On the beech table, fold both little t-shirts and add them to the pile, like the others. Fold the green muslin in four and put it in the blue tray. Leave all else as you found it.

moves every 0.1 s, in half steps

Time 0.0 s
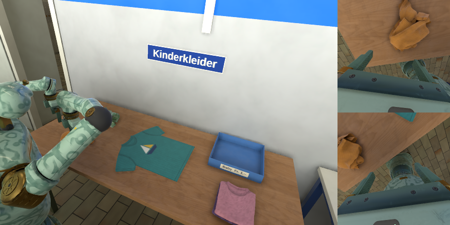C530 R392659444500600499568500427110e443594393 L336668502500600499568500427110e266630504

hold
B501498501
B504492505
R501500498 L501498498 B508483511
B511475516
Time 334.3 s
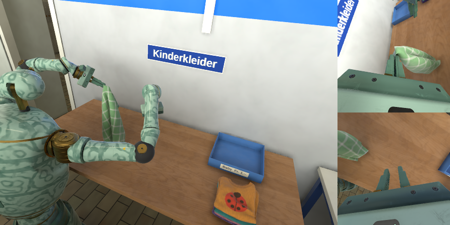C530 R485650475500597526596492528025e482634399 L412612505581555521467572440002e304596518

L420544527494498508500
L425546528493496510500
L425548528492496512500
L425546528492496512500
L426548526492496512500
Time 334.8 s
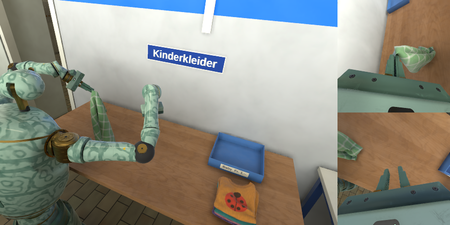C530 R485650475500597526596492528025e482634398 L392625513575563520463565434002e284603522

L427548528492496512500
L429548529492496512500
L431546525490496510500
L435546523493496510500
L438544523493496510500
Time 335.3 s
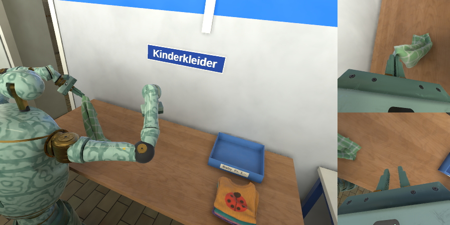C530 R485650475500597526596492528025e482634398 L373638519569570517460557428002e267612522

L441544522493496510500
L444544522493496510500
L446542521494498508500
L448540520494498508500
L453536516496498509500
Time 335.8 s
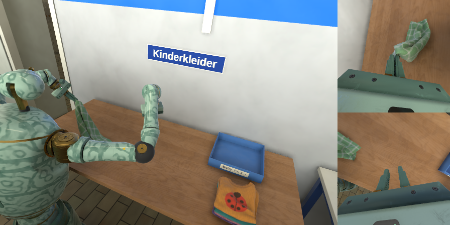C530 R485650475500597526596492528025e482634398 L358650525563576515458549424002e254621518

L472524509
hold
hold
hold
hold
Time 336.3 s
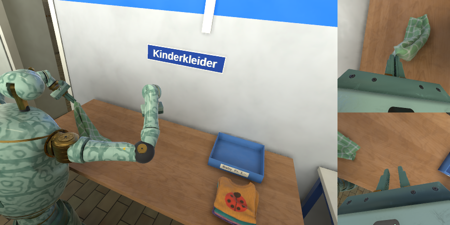C530 R485650475500597526596492528025e482634398 L356652526561578515457548423002e252623517

hold
hold
L504500498
hold
hold
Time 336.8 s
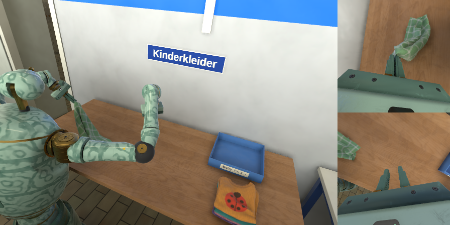C530 R485650475500597526596492528025e481634399 L357652526561578515457548423002e252622517

hold
hold
hold
hold
hold
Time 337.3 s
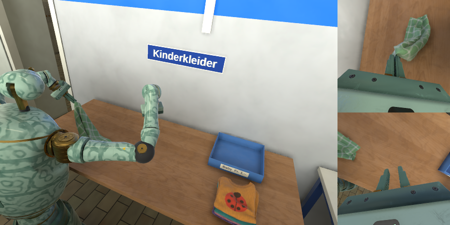C530 R485650475500597526596492528025e481634399 L357652526561578515457548423002e252622517

hold
hold
hold
hold
hold
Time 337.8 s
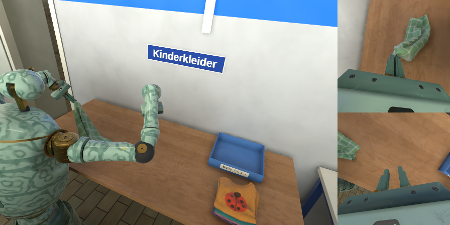C530 R485650475500597526596492528025e481634399 L357652526561578515457548423002e252622517

R494504501500498500508
R465524512493488500500
R432544524488476499500
R417556528486470500500
R419556526486470500500
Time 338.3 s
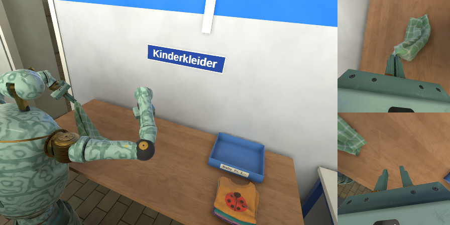C530 R471660480497598517589495545033e482636404 L357652526561578515457548423002e252622517

R424554525487472501500
R427552525487474501500
R431552523487476501500
R435550523488478499500
R439548521490478500500
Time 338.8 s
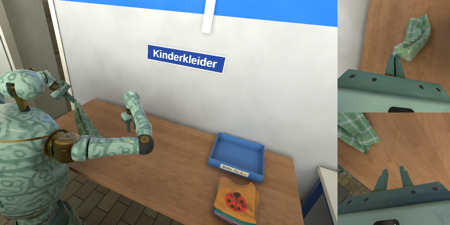C530 R452674487495600504576501565033e480641418 L357652526561578515457548423002e252622517

R440548519492480502500e485532550
R446548518492482502500
R449546518493484500500
R453546516493486500500
R455544515494488501500
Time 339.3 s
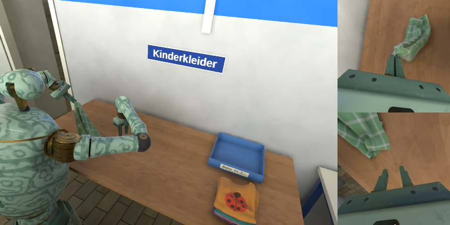C530 R438687491494600495565507575033e475649431 L357652526561578515457548423002e252622517

R461544514497490501500
R466542513498494499500
R469542513498496499500
R473542511
R476540510500498500500
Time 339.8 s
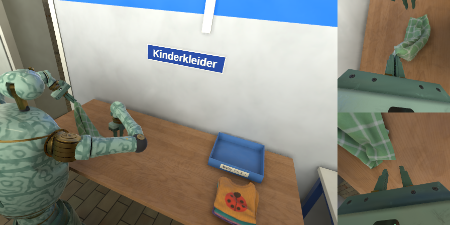C530 R430698495495600493562508578033e471656437 L357652526561578515457548423002e252622517

R477538508e483536510
R481538506
R484536506
R487534505
R489530505
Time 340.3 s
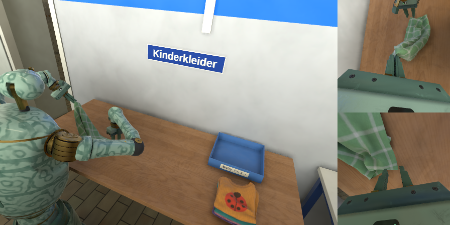C530 R424709497495600493561509579033e466665440 L357652526561578515457548423002e252622517

R494520501
hold
hold
R500498500
R500500500
R501506498
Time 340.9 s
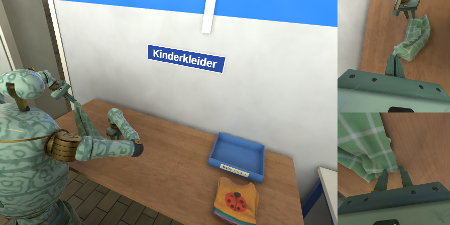C530 R424711497495600493561508579033e466666440 L357652526561578515457548423002e252622517

R504514498
R506516499
R504516498
hold
R501502498
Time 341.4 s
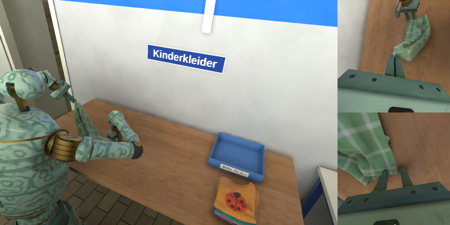C530 R425715497495600493561508579033e465669438 L357652526561578515457548423002e252622517

hold
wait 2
R497498498500500500492
R495498494
R495500494
R495500494500500500492
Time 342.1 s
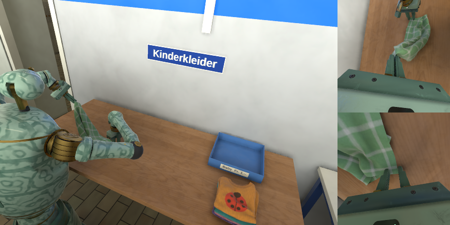C530 R424715496495600493561508579016e465669438 L357652526561578515457548423002e252622517

hold
R498498499500500500493
hold
R500500500500500500497
hold
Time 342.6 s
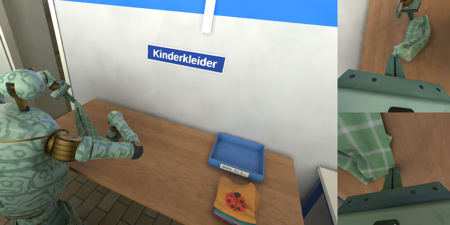C530 R424715496495600493561508578002e465669438 L357652526561578515457548423002e252622517

R499498497500500500497
hold
hold
R500500500
R500498500500500500532
R500492500
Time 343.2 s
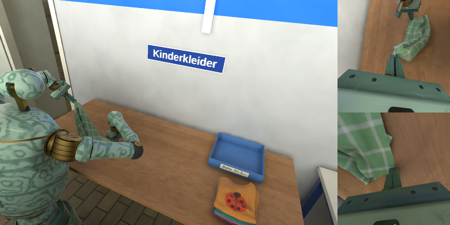C530 R424715496495600493561509578015e465669438 L357652526561578515457548423002e252622517

R498486499
R499488497
R498494496
R498496496
R498496496
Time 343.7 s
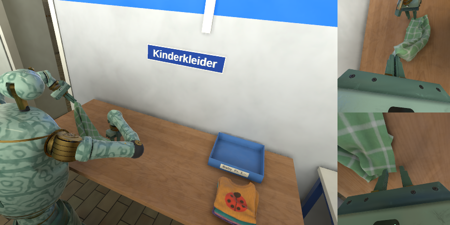C530 R424713495495600493561509578032e466667438 L357652526561578515457548423002e252622517

hold
hold
hold
R498506499503502499500
R497512498503504499500
R498514496501504498500
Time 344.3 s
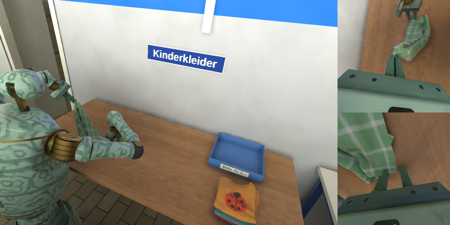C530 R423714495495600494563507577032e466668437 L357652526561578515457548423002e252622517

R497514498502504497500e495516494
R497508498
hold
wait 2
R495504497499500502492
R495504494
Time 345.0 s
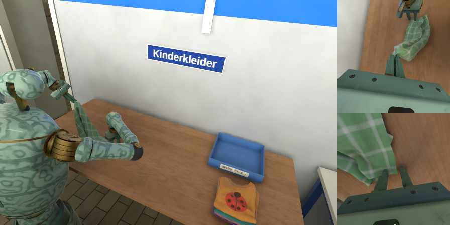C530 R423715494497600496564505576033e465670437 L357652526561578515457548423002e252622517

R493504493
R493504493
R493504493
hold
R496504495498500503492
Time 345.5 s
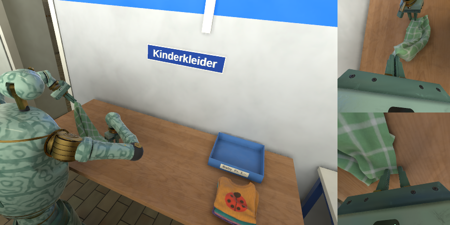C530 R422715494497600496564505576025e466670437 L357652526561578515457548423002e252622517

R497504498499500502492
R498504499499500502492
R498504499499500502492
hold
R499504497500500500495
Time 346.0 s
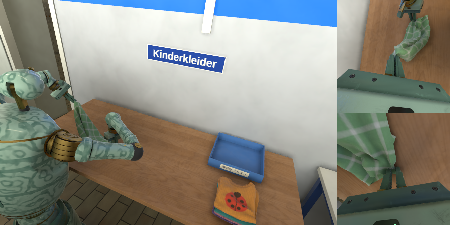C530 R422715494496600496564506576012e466670437 L357652526561578515457548423002e252622517

hold
R498504499500500500496
R498504499500500500497
hold
hold
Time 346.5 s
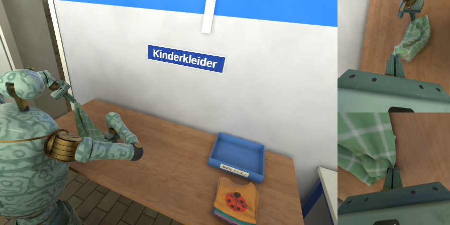C530 R422715494496600496564506576002e466670436 L357652526561578515457548423002e252622517

hold
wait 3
R499488497 L500496500
R499472497 L497492501
R500460500 L497488501
R500456500 L497488501
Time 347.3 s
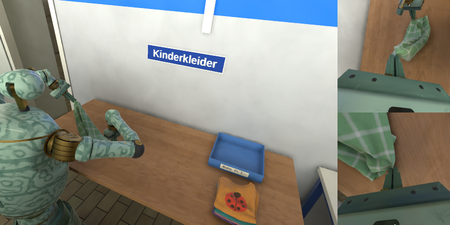C530 R422709493496600496564506576002e467666437 L356651526561578515457548424002e252622517

R501452498502498501500 L497488501
R504448498504496501500 L496486502
R506444499509496501500 L496486502
R507440500512496504500e515478489 L496484502
R512436501517494504500e515482481 L496484502e498488496
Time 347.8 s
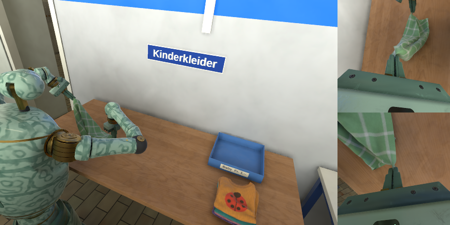C530 R424694494494600504562501579002e470658437 L355647527561578515457548423002e252621517

R513434502519492504500e518480478 L496482502
R513430499521490505500e517478475 L496482502
R513430499521490505500e515482474 L496482502
R513430502521490505500 L496480502
R513432502521490505500 L496480502
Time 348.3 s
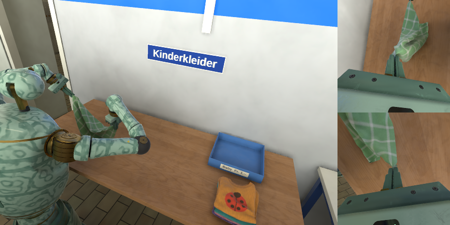C530 R427675494488597523555487583002e475653430 L354642528561578514457548423002e251618516

R512432501521492505500 L495478504
R509432501518492505500 L494476505498500499500
R508432503517492504500 L494474505
R507434505517492504500 L494472505
R505436503517494504500e502486497 L494472505501498498500
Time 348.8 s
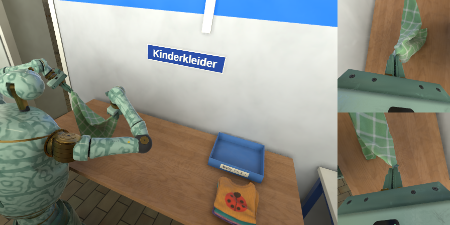C530 R430657495482591538549475583002e477647426 L353635529562577514458548423002e251616515

R506434502514494505500e502486501 L493470507499498497500
R506434502514492505500 L493468507499500497500
R505434503515492503500 L493468507499500497500
R505434503515494503500 L493466507501500496500
R504434501515494503500 L492464509
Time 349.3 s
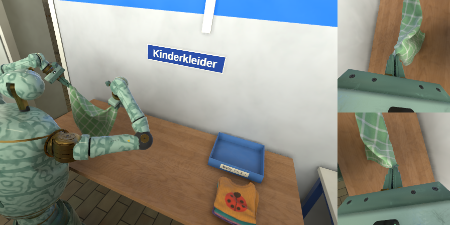C530 R431639496476584548545466582002e478642426 L351627532564575514460549423002e250615514

R505434503514492505500 L492462509499500497500
R505434503512492504500 L492462509499500497500
R505434503512494504500e495480514 L492460509501500496500
R503432502515494503500 L490460510501500496500
R502434504514494505500 L490458510501500496500
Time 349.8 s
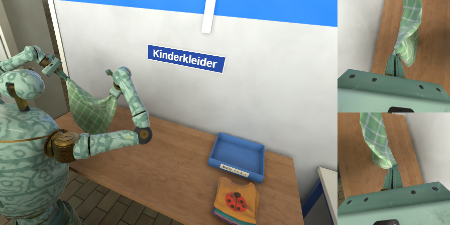C530 R433621497469577556541458581002e477635429 L349616535567573514461551423002e251612513

R502434504512494504500 L490458510501500496500
R502434504512492504500 L490456510501500496500
R502438504512494504500 L490458510501500496500
R502460501509496501500 L494474505499500497500
hold
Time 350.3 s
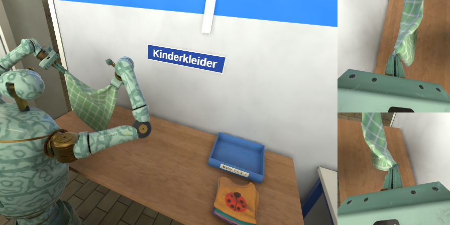C530 R433607498464571561538452579002e476629431 L347607537569571514463552423002e252610513

L500498500
hold
hold
hold
hold
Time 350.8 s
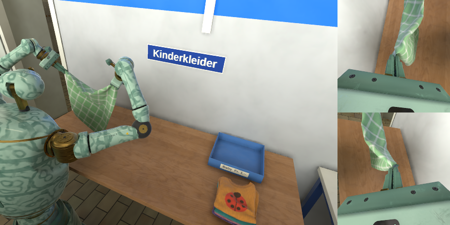C530 R433607498464571561538451579002e476629431 L347607537569571514463552423002e252610513

hold
hold
hold
hold
hold
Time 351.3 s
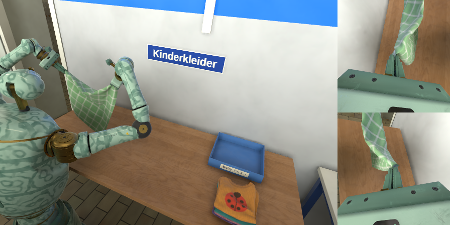C530 R433607498464571561538452579002e476629431 L347607537569571514463552423002e252610513

hold
hold
hold
hold
hold
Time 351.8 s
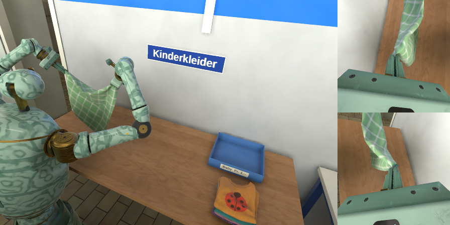C530 R433607498464571561538452579002e476629431 L347607537569571514463552423002e252610513

hold
hold
hold
hold
hold
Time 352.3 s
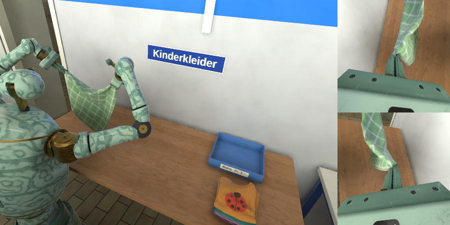C530 R433607498464571561538452579002e476629431 L347607537569571514463552423002e252610513

hold
hold
hold
hold
hold
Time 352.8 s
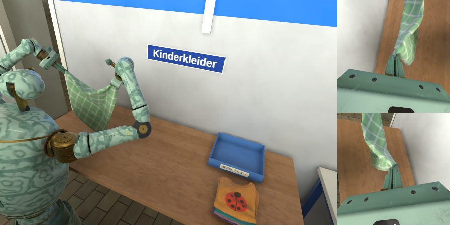C530 R433607498464571561538452579002e476629431 L347607537569571514463552423002e252610513

hold
hold
hold
hold
hold
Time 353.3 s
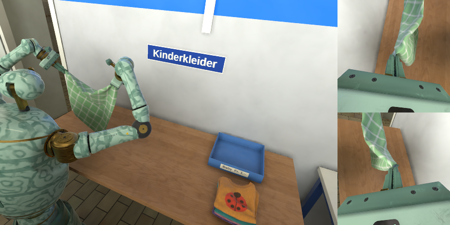C530 R433607498464571561538452579002e476629431 L347607537569571514463552423002e252610513

hold
hold
hold
hold
hold
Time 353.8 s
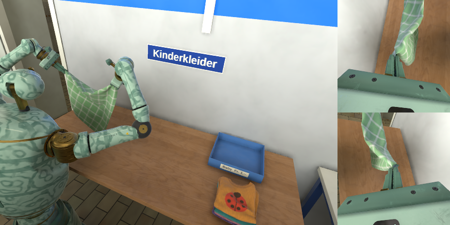C530 R433607498464571561538452579002e476629431 L347607537569571514463552423002e252610513

hold
hold
hold
hold
hold
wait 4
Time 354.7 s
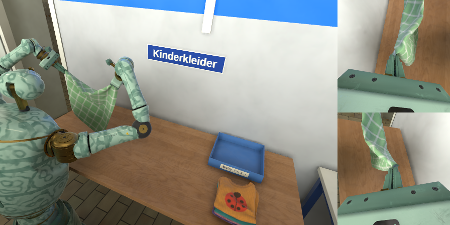C530 R433607498464571561538452579002e476629431 L347607537569571514463552423002e252610513

R486500481497500501500 L484500481499500502500
R472502463496500499500 L469502464497500505500e475496480
R467504460496500499500 L464504461495498504500
R470508467496500499500 L468508468495498504500
R474514477493502500500e502496494 L473512479497500505500
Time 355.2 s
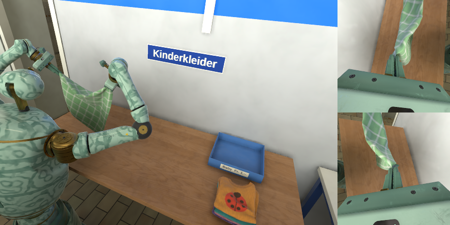C530 R427609491465573559538454580002e477627428 L340608530567573513463549421002e246610509

R479514485 L476514486497500505500
R481514489494500501500 L480514491495500504500
R483514496494500501500 L483516496
R489518505494502501500 L487520505498498503500
R493522514494504501500 L488522514499498504500
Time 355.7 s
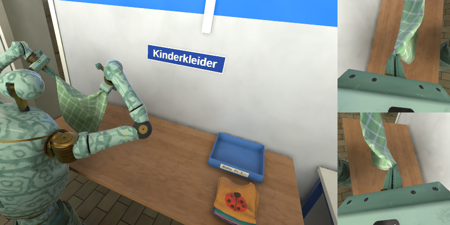C530 R423613489465576555540459582002e477627428 L335613528565575512462546420002e242613507

R497526522496506502500 L493526524499498504500
R498530528496506502500 L496532531499498504500
R501536534494506501500 L499536536
R504538539494508501500 L502536540501498503500
R506538541497510501500e492532526 L503538541502498504500
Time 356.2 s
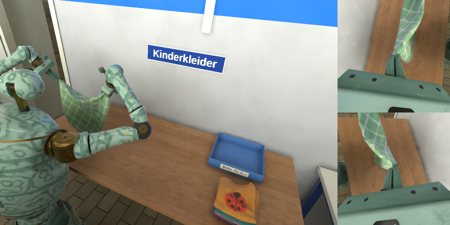C530 R422622498468578553545463581002e475632433 L334622537562578512461544419002e243617509

R505538538499508502500e491534523 L504538539502498504500
R505538538499508502500 L504540539503498502500
R507540539499508502500 L504540539503498502500
R507542539499508502500 L504542539503498502500
R509542540499508502500 L508542542503496502500
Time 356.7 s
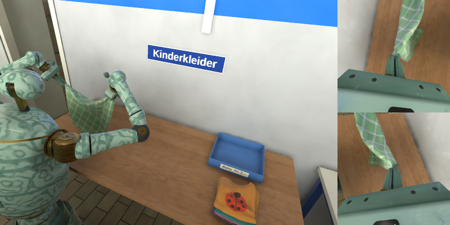C530 R424632508470579554551466579002e473641438 L335632547560579514461544419002e244621511

R510542541499508502500 L509544543503496502500
R509544543499508502500 L509544543505498503500e510508510
R510546546499508502500 L508546545505498503500
R511548547499508502500 L510546546505496503500
R513548548500510500500e478540521 L513548548505496503500
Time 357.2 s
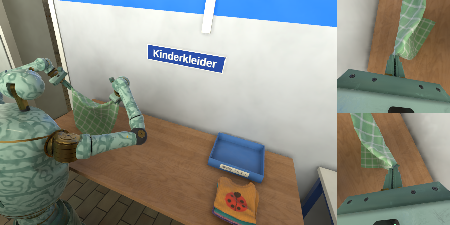C530 R427646521473579554558468575002e469650443 L338646561556581518461546420002e248624515

R515548549500510500500 L512548550505496503500
R516550550500508500500 L514552551505496503500
R517552553502508501500 L514554554507496505500
R518554554502510501500 L516554555507496505500
R517554556502510501500 L517554556507496505500
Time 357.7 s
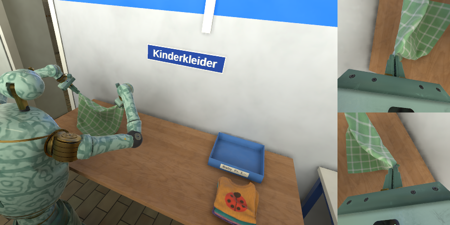C530 R431661535477580556564469571002e462659449 L342661575552582523461547421002e256628520

R519554557502510501500 L519556557508496503500
R521556558502510501500 L521558558508496503500
R522558559502510501500 L521560558507496505500e545518519
R522556556503510499500 L519556557508496506500e548516519
R512534535 L514534536
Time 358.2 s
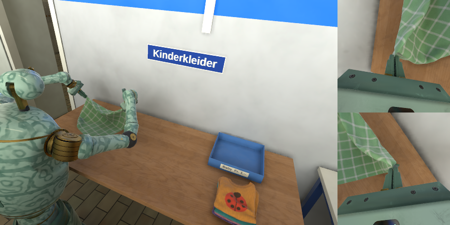C530 R436677551480579558570470565002e454665455 L347677591548583529461550423002e267634526

R505510511
R501496498
hold
hold
hold
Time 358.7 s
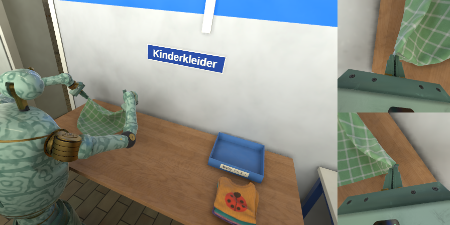C530 R437679553481579559570469564002e453666455 L348679593548582531462551423002e269635526

R500496500 L498498499
hold
R500498500
hold
hold
